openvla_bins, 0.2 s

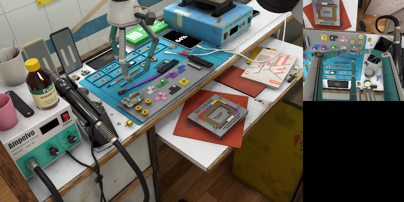R -48 -80 781, 9 76 65, -95 27 -19, 55, tips 0 -34 199, 29 17 199, -29 17 199. Base. Camera 1339, -8 -75 -65

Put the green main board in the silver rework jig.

123 142 139 129 136 135 81 128 128 128 127 128 128 129 128 128 128 128 128
